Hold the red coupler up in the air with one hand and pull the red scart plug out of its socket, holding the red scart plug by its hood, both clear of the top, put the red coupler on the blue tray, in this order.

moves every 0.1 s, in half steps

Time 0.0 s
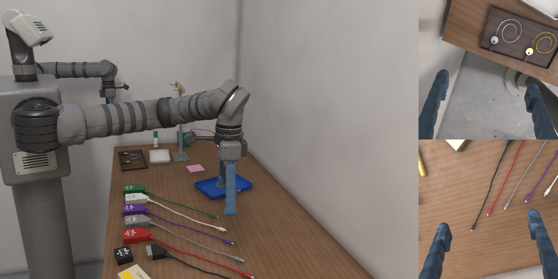C519 R512605431500600500490500599124e468565497 L375616651500600500545500411124e294553632

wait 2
R501500496498500500500
R500498492496500501500
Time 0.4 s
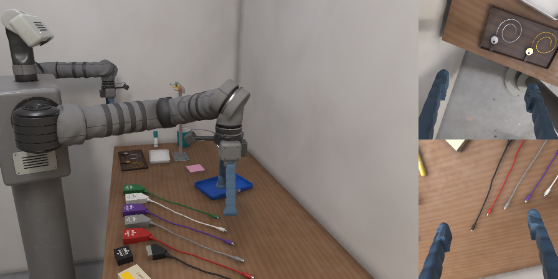C519 R512605431500600500490500599124e468565497 L375616651500600500545500411124e294553632

R498496483494502500500
R498494477491502502500
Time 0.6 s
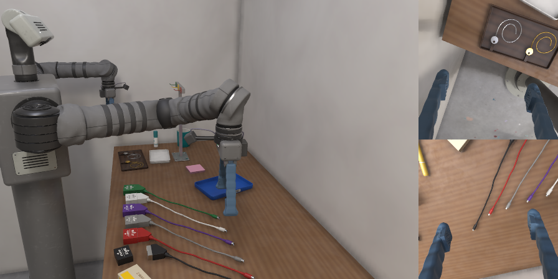C519 R512605430500600498490502599124e468565497 L375616651500600500545500411124e294553632

R496492468487502501500e507520487
R497488462485502502500e508526485
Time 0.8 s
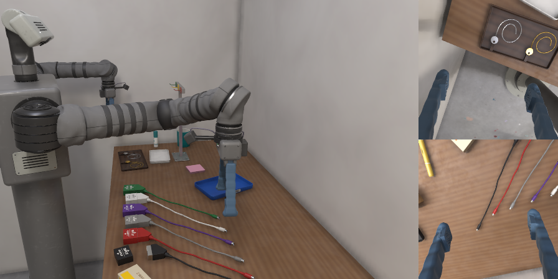C519 R512604427499600495491505599124e468566496 L375616651500600500545500411124e294553632

R495486455481502503500e508530484
R494482449478504505500e509532480
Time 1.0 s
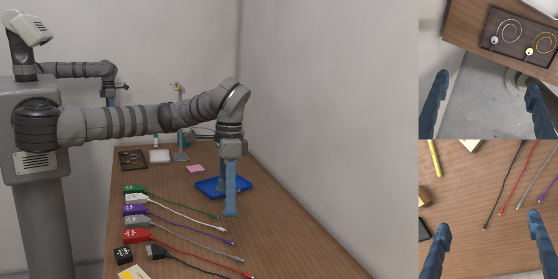C519 R512603424499599490491510599124e469569495 L375616651500600500545500411124e294553632

R491478444474504504500e510538478
R492472440472504505500e510542476
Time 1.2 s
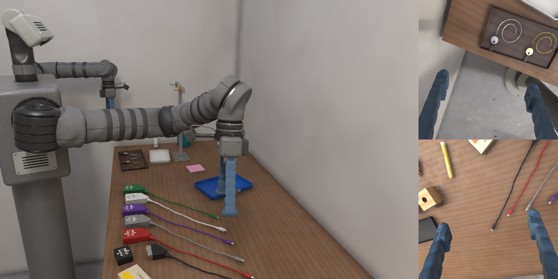C519 R511601419497598483492517598124e470572493 L375616651500600500545500411124e294553632

R491468438467504506500e509546471
R489464435465504508500e508550469
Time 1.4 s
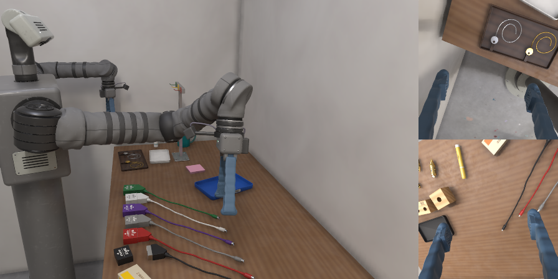C519 R510599414495596474493526596124e471575491 L375616651500600500545500411124e294553632

R489458435461502509500e506556467
R489450437459502508500e505558462
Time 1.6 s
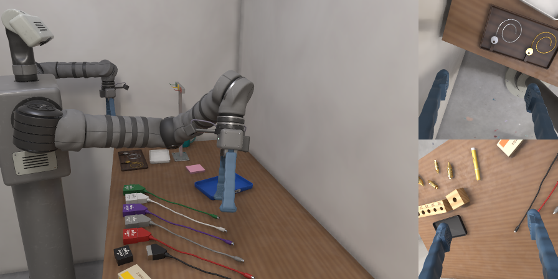C519 R509595408493593463493536593124e472580488 L375616651500600500545500411124e294553632

R488444441454502511500e504564460
R489438446451502513500e501566455
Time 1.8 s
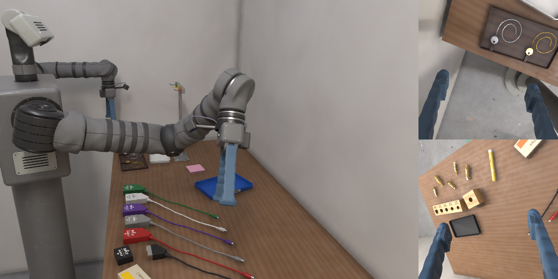C519 R508590403490587452493548588124e472585484 L375616651500600500545500411124e294553632

R489434452447502514500e498570452
R493430461445500515500e495572447
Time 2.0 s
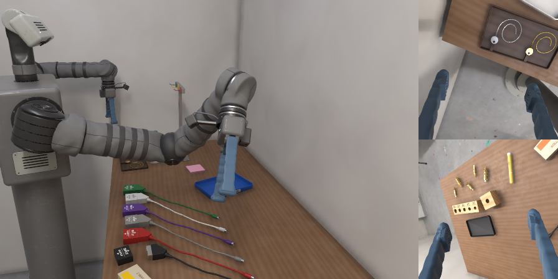C519 R508585398487578439491560579124e472591480 L375616651500600500545500411124e294553632

R494426474440500516500e491576444
R497424487438498517500e488576441
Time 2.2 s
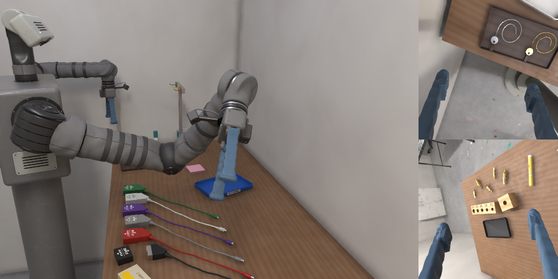C519 R507578395483566427488573568124e472597476 L375616651500600500545500411124e294553632

R501424502435498521500e483578436
R506426518433496522500e478578431
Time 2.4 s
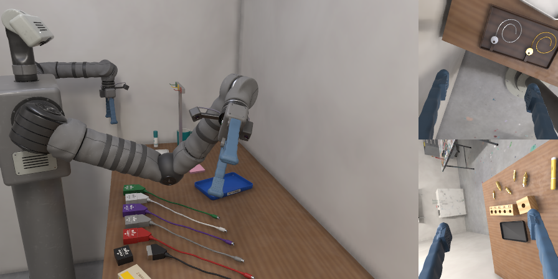C519 R507572395481550415483583553124e471604471 L375616651500600500545500411124e294553632

R512432536430496524500e473578425
R516440551426496525500e469578420
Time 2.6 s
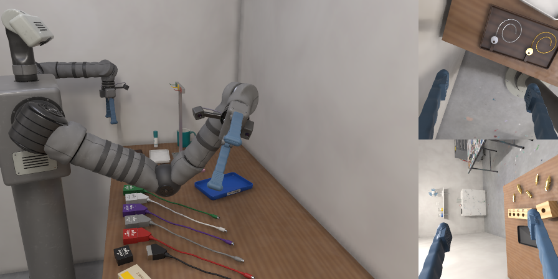C519 R508565398479530407477591534124e469610465 L375616651500600500545500411124e294553632

R521454557419498519500e467574403
R521468538418506508500e470560381
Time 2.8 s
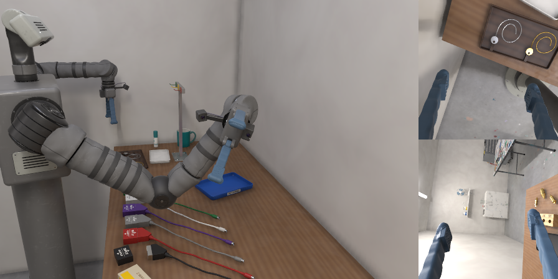C519 R509561403479506402471595512124e466617457 L375616651500600500545500411124e294553631

R517480504420512498500e477540362
R507486479427516502500e478522350
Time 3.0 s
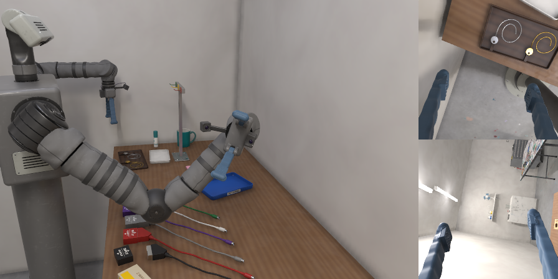C519 R511559405476482404471595490124e464621446 L375616651500600500545500411124e294553631

R499488479431520520500e469514344
R489482501432528543500e457508341
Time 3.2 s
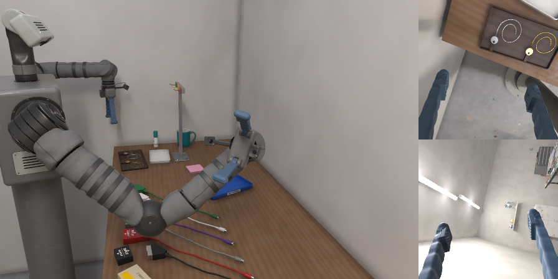C519 R511558403472462412467590472124e461623433 L375616651500600500545500411124e294553631

R477468544421542559500e446500338
R460450603402562562500e438488338
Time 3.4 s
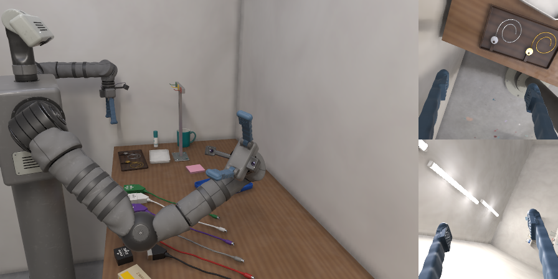C519 R510555405472439426449575458124e457623419 L375616651500600500545500411124e294553631

R441448677379586548500e435474348
R429472732368604525500e442466370
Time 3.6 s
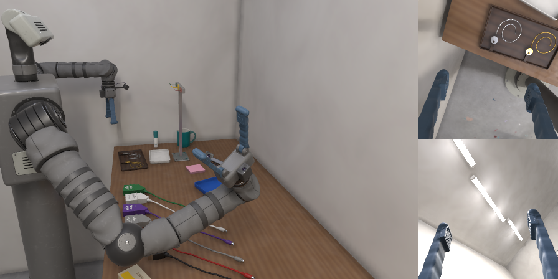C519 R505550417472414457428548450124e452621405 L375616651500600500545500411124e294553631

R432516755370614494500e451466399
R447566744380614470500e461470424
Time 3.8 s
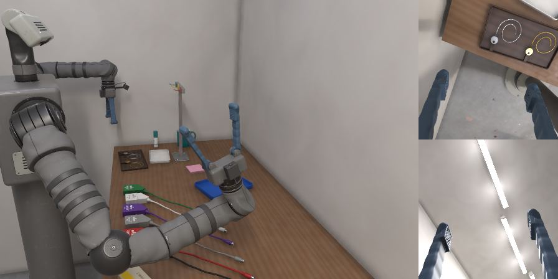C519 R499550439468405504413528461124e447619396 L375616651500600500545500411124e294553631

R476610717389614449500e468472440
R512648682394612436500e470472445
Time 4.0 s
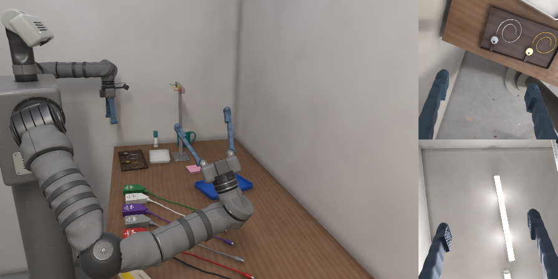C519 R495558459465418545406530481124e444617391 L375616651500600500545500411124e294553631

R549678642398608423500e471470450
R580696599400604413500e473468450
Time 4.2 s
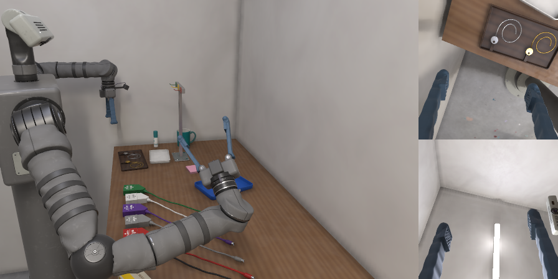C519 R497572473470443577411546499124e442615387 L375616651500600500545500411124e294553631

R601698556401592403500e479462453
R573684545406560400500e494454459
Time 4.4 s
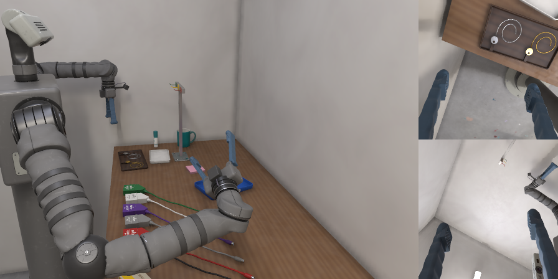C519 R505590479483475595428569506124e440612383 L375616651500600500545500411124e294553631

R488640563422508423500
R393592582443462463500
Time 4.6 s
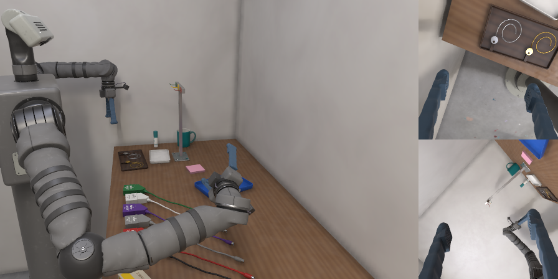C519 R508604484489504599449586491124e441609380 L375616651500600500545500411124e294553632

R328556576457436498500e546442497
R302542549463428515500e546442499
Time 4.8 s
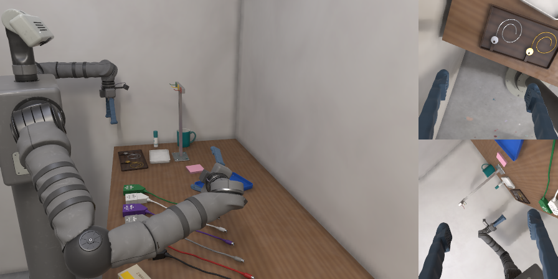C519 R494610491473518595456585471124e444604380 L375616651500600500545500411124e294553632

R300536518464428522500e543440501
R305532488463432526500e537444501
